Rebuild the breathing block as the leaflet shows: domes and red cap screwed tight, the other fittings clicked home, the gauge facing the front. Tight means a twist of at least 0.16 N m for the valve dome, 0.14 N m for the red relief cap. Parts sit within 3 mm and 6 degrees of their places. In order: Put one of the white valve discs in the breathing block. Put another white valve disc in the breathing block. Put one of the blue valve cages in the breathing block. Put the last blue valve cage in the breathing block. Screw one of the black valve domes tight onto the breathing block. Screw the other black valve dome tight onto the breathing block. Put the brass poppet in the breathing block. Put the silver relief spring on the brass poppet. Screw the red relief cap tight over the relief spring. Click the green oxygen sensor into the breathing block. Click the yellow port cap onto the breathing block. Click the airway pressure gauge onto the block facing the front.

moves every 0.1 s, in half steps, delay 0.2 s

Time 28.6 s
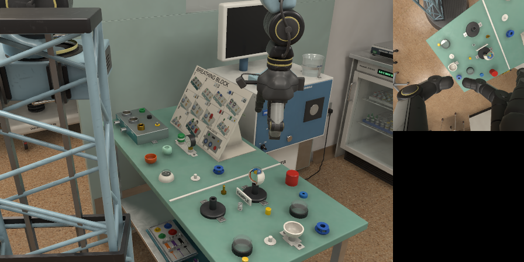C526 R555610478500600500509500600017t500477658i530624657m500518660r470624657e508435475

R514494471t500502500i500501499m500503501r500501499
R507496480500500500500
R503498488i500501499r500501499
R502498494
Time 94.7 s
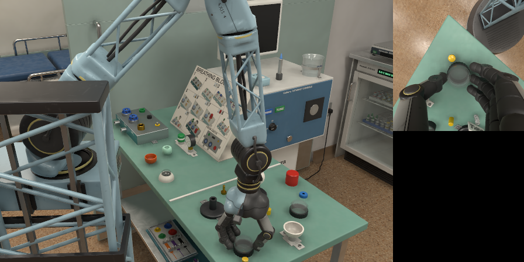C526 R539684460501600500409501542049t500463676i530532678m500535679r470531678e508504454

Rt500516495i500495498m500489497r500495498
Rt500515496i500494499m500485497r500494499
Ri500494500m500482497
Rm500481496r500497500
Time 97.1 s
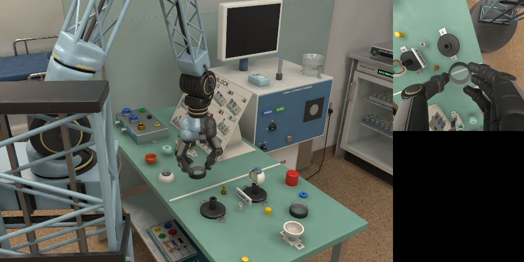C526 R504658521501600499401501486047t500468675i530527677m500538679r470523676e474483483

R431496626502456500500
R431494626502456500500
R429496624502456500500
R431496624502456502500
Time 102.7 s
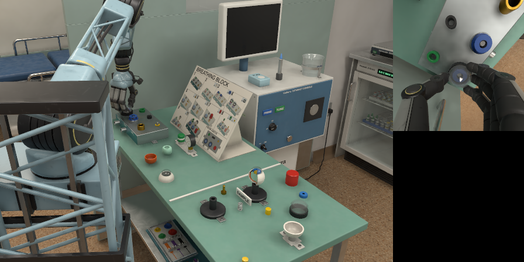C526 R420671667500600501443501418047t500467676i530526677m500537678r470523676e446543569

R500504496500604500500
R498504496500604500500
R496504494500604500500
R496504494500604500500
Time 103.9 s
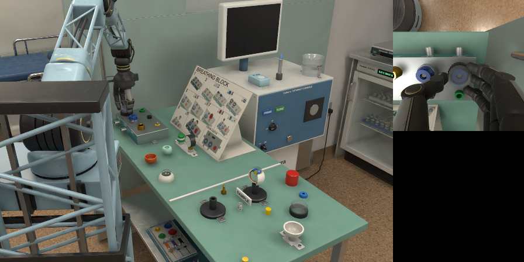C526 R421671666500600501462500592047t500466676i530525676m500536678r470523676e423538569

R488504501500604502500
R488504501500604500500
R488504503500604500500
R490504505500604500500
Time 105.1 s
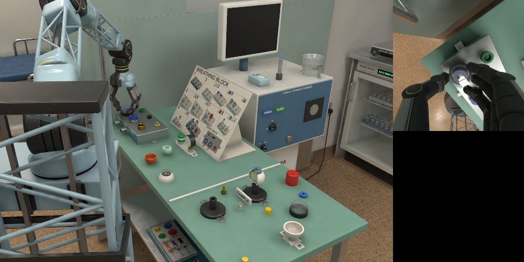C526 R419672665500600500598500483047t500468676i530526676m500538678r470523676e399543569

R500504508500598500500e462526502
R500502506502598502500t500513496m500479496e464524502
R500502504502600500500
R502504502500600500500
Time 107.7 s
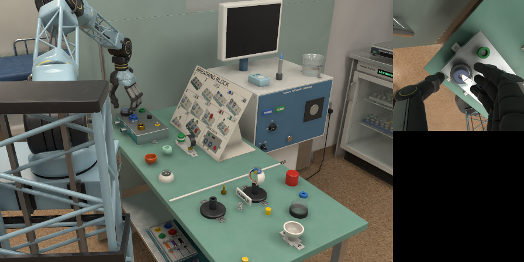C526 R418670666499600501598501478067t500456676i530542678m500546678r470541678e396543568

R502500496500404500500m500497500
R500500498500404500500
R502498498500402500500
R502498498500402500500
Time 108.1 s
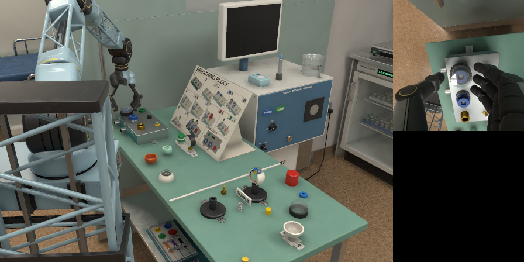C526 R419670666500600500590500545064t500456676i530542678m500543678r470542678e403540568

R502500498500402500500
R504500500500404500500
R502500500500404500500
R502500500500402500500
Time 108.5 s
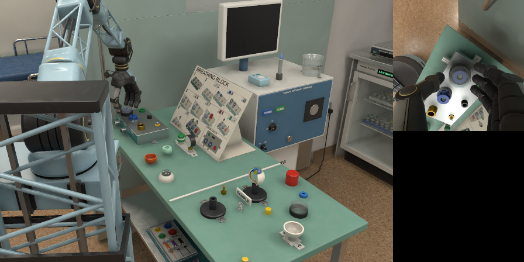C526 R419670665500600500541500591064t500456676i530542678m500543678r470542678e411538568

R502500498500402500500
R504500500500402500500
R502500502500404500500
R502500502500404500500
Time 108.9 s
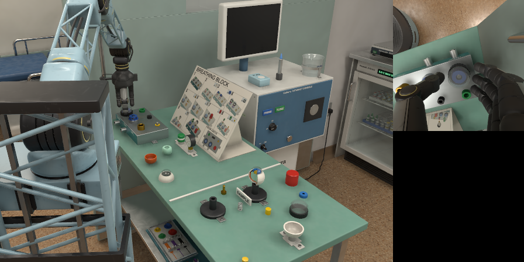C526 R420670665500600500474500597064t500456676i530542678m500543678r470542678e419537569

R502500502500402500500
R502500500500402500500
R502500502500402500500
R500500502500402500500
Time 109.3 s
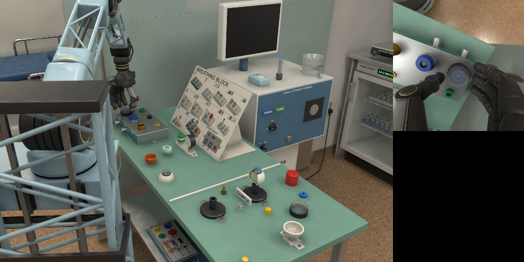C526 R420670666500600501419500559064t500456676i530542678m500543678r470542678e427537569

R500500502500402500500
R500500500500404500500
R500500500500404500500
R498500502500402500500
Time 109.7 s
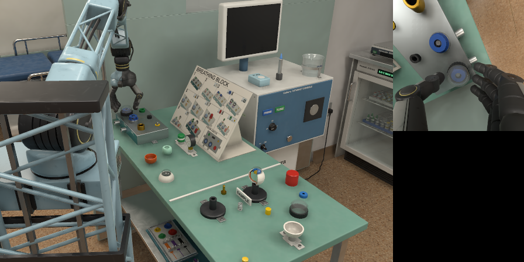C526 R420670666500600501400500494064t500456676i530542678m500543678r470542678e435539569

R500500502500402500500
R500502502500402500500
R498506500500404500500
R498508500500404500500
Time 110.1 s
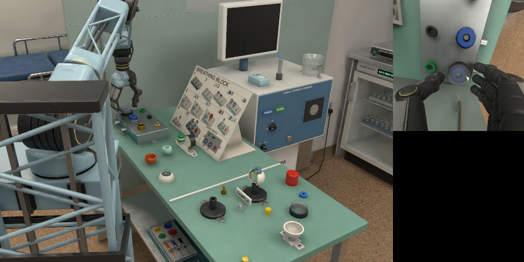C526 R420670667500600501426501432064t500456676i530542678m500543678r470542678e442541569

R496508502500406500500
R498508500500418500500
R498508500500436500500
R500504500500464500500
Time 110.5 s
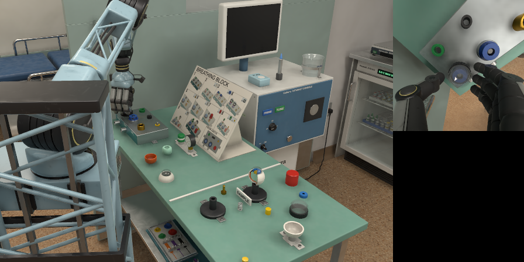C526 R419671667500600501484501401064t500456676i530542678m500543678r470542678e449545569

hold
R500500500500498500500
hold
hold
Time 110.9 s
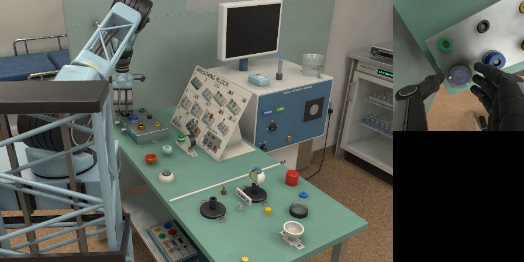C526 R419672667500600501507501400064t500456676i530542678m500543678r470542678e451547570

Rt500504500i500497500m500497500r500497500
Rt500507500i500493500m500493500r500493500
Rt500510500i500490500m500490500r500490500
Rt500512500i500488500m500488500r500488500
R500500500t500501500i500501500m500499500r500501500
Rt500504498i500502499m500497498r500501499
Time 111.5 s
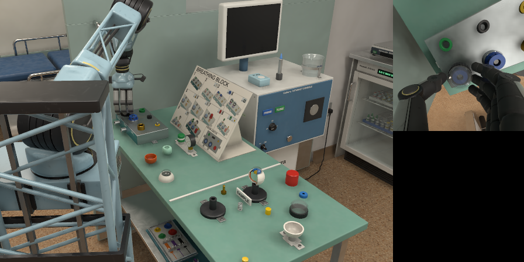C526 R419672667500600501506501400053t500462676i530535678m500538678r470535678e451547570

Rt500509497i500500499m500494498r500500499
Rt500514495i500495498m500491497r500495498
R500500500502520500500t500512496m500491498
R502500500502556500500t500515496i500492499m500486498r500493499
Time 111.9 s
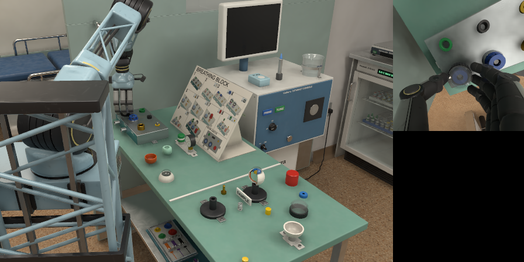C526 R419672667500600501506501400049t500466675i530534677m500538678r470533677e451547570

R502498498500586500500
R502498498500596500500m500485498
R502498496500598500500t500515496m500485498r500497500
R500500496500598500500
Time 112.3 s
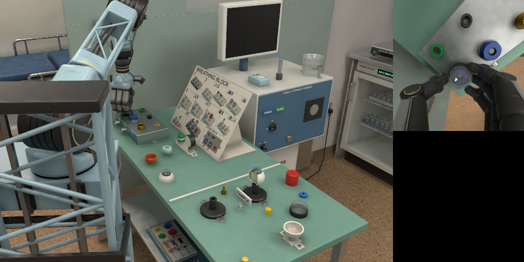C526 R420672667500600501466501406048t500467675i530527676m500538678r470526676e448546570

R500500496500600500500
R498500496500600500500
R498500494500600500500
R496500494500598500500
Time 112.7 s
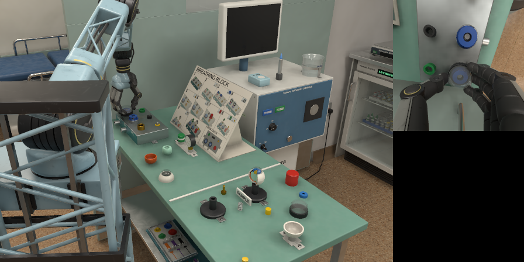C526 R420672667500600501415500448048t500467675i530527676m500538678r470524676e442543570

R496500494500598500500
R494500494500598500500
R494500496500600500500
R492500496500600500500
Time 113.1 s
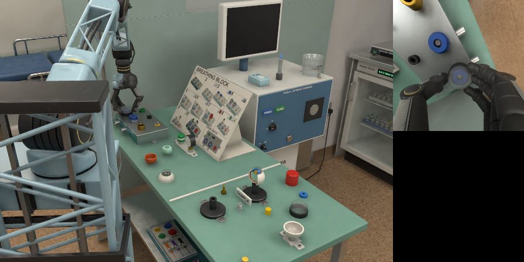C526 R421672666500600501401500513048t500467675i530526676m500538678r470524676e435540570

R492500496500598500500
R490500497498598500500
R490500497498598502500
R490500499500600502500
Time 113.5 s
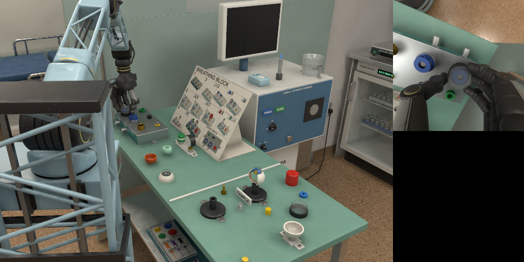C526 R421673666500600501431500572048t500467675i530526676m500538678r470524676e427539569

R488500499500600500500
R488500501500598500500
R488500501500598500500e448504499
R488500503500598500500
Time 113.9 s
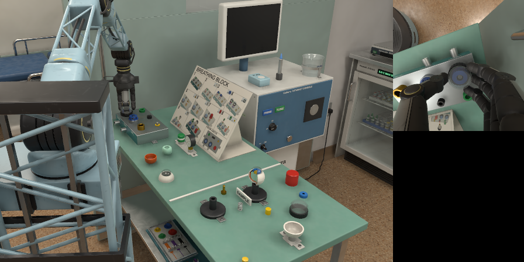C526 R421673665500600500492500600048t500466675i530526676m500537678r470524676e420539569

R490500505500598500500
R490500505500598502500
R490500505500598502500
R490500507500600500500
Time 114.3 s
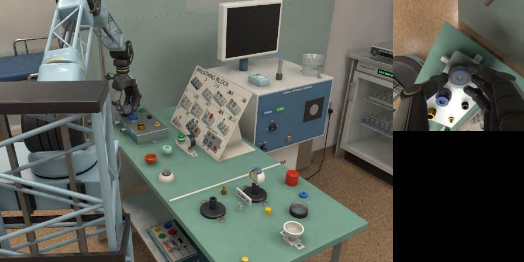C526 R420673665500600500556500583048t500466675i530526676m500538678r470524676e411540569

R492500508500600500500
R494500508502598500500
R495500510502598502500t500516496i500496499m500482496r500499500
R496498508502598502500
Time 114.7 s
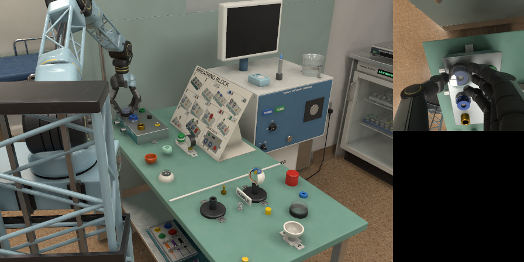C526 R419673665500600500596500529048t500467675i530526676m500539679r470524676e403542569

R498500508500598502500
R500500508500598502500
R500500508500600502500
R500500506500600500500
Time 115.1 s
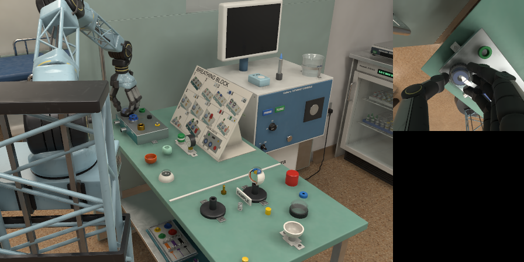C526 R419673666500600500593501463048t500468675i530527677m500539679r470523676e396544569

R500500504500594500500e464524500
R502500502502582500500
R502500502502570502500
R502500500502556502500
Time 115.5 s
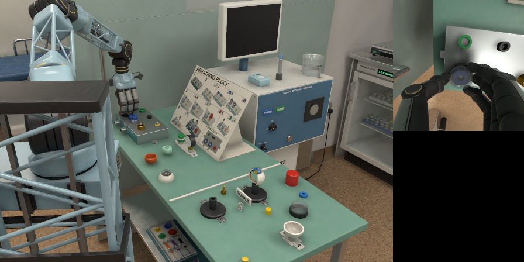C526 R419673667500600500550500413048t500468675i530527677m500539679r470523676e389549569

R500500500500544500500
R500500500500532500500
R500500500500522500500
hold
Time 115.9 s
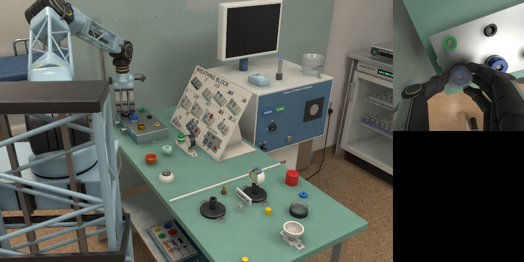C526 R420673667500600501516501401047t500468675i530526676m500539678r470523676e386551569

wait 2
R496498498t500507498i500499499m500490498
R496496498t500499500i500499500m500499500
Ri500501500m500501500r500501500
hold
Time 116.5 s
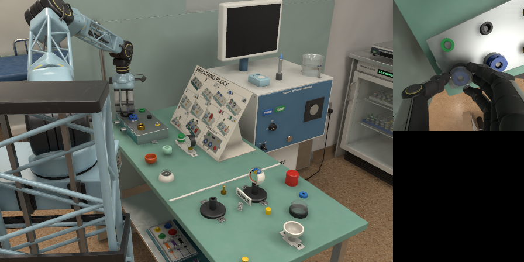C526 R420673667500600501510501400047t500469675i530525676m500539679r470523676e385552569

R498496500t500500499i500502500m500501500r500502500
Rt500499500i500502500m500501500r500502500
Rt500495500i500506500m500505500r500506500
Rt500490500i500514501m500508500r500514501
Ri500517501m500506499
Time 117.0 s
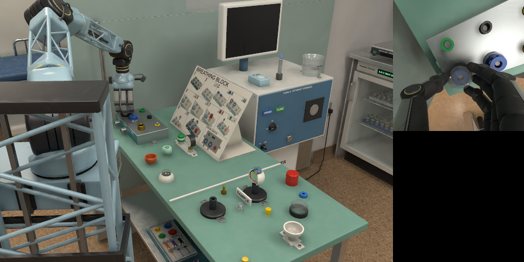C526 R420673667500600501509501400052t500466675i530527677m500541679r470525676e385552569

Rt500494500i500513501m500502499r500511501
R500498500t500498500i500504500r500505501
R500488500t500498500i500500501m500501500r500504501
R502474498m500499500
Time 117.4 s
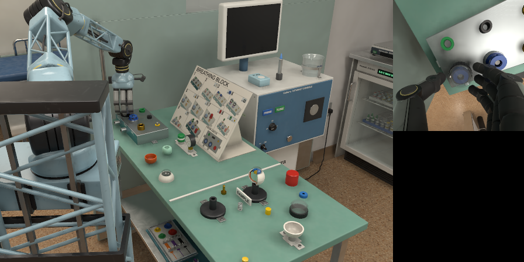C526 R419672667500600501509501400066t500458675i530542678m500547678r470537677e385551569

R511460489r500502500
R523452477500498500500m500498500
R547456455500494500500m500497500r500501500
R570464432500490500500m500497500
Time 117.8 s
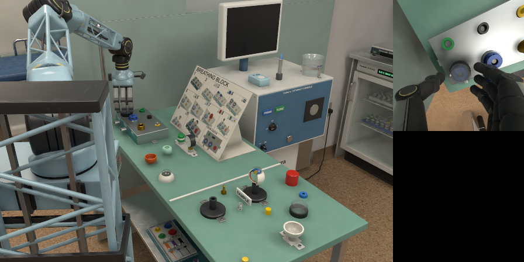C526 R420668666500600501509501400067t500456675i530542678m500546678r470541678e385548568

R589474411500488500500m500497500
R600478404500486500500e534430472
R604484398498484500500
R604486398498482500500
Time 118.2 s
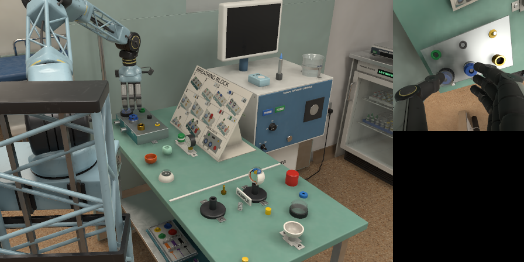C526 R432661654500600502515502401064t500456675i530542679m500544678r470542678e389535562

R604486398498480500500
R606484398498478500500
R606486398498478500500
R604486398498478500500
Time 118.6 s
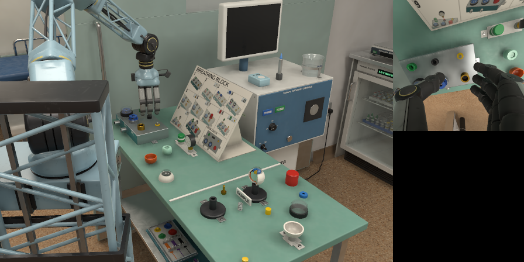C526 R453658634499600502527502404063t500456675i530542679m500543678r470542678e399521556

R604488398498476498500
R604488398498474498500
R604490398498474498500
R604490398498476500500
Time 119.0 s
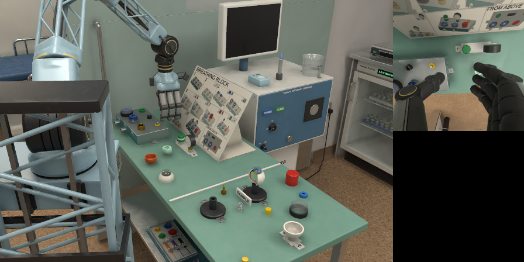C526 R474655613499600501543502410063t500456675i530542679m500543678r470542678e413511550

R604492398498474500500
R606492398500474500500
R606494398500474500500
R604496398498474500500
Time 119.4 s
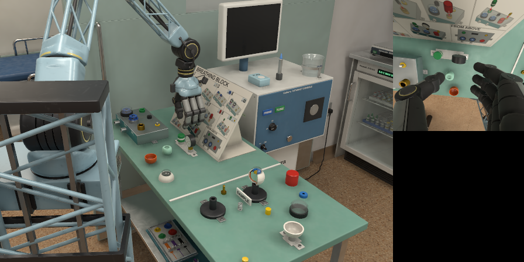C526 R495653593499600501558501419063t500456675i530542679m500543678r470542678e429504544

R604498400498474498500
R604498398498474498500
R604496396500474500500
R604498398500474500500
